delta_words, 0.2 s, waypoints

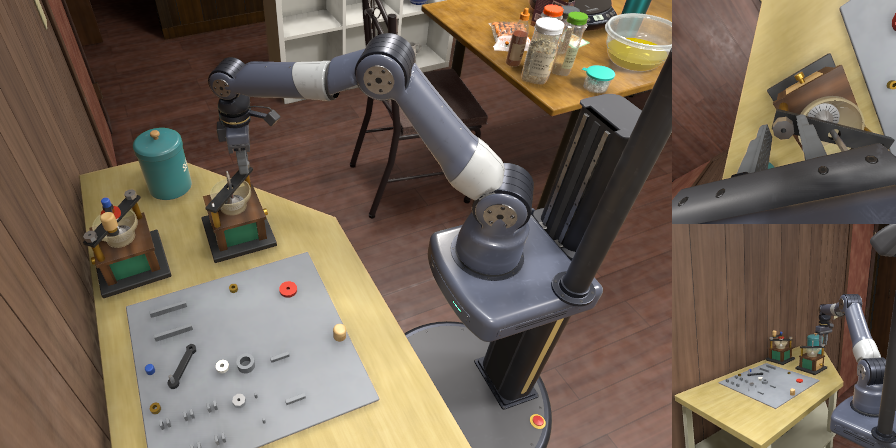R -225 800 992, 0 100 0, 14 0 -99, 34. Base. Camera 977, 0 71 70, 100 1 0

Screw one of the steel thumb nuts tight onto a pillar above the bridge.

R right 0 ccw 51 B500500500
